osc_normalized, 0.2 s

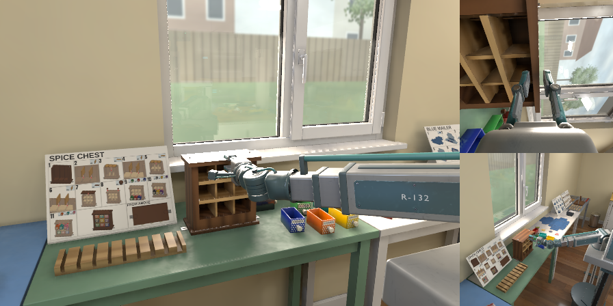R 705 330 1050, 100 2 2, -2 0 100, 26. Base. Camera -249 652 1318, 92 -31 -23, -32 -95 0

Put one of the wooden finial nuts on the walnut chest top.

[-0.088, -0.146, 0.110, 0.003, 0.071, 0.000, 0.47, 0.000, 0.000, 0.000]
